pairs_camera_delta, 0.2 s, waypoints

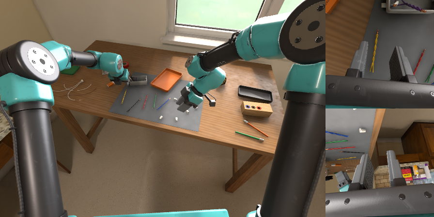R 84 -12 742, -55 60 58, 8 73 -68, 27. L -225 -150 927, 3 30 95, 100 7 -6, 40. Camera 696, 0 -66 -75

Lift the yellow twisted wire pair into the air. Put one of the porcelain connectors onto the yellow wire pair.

R: position x=-15 y=+1 z=+10 rotation rx=+3.0 ry=-1.2 rz=-8.2 | L: position x=+0 y=+0 z=+0
